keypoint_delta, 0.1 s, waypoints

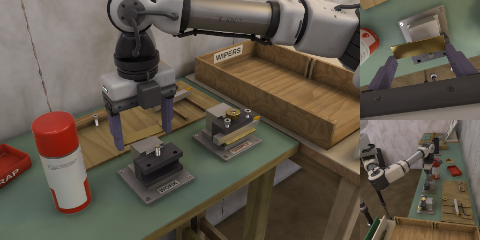R -72 356 501, -1 100 1, 85 0 53, 83. Base. Camera 1267, -1 55 84, 100 2 0

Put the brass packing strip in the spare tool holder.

R555536456512501498488501498 B500500500
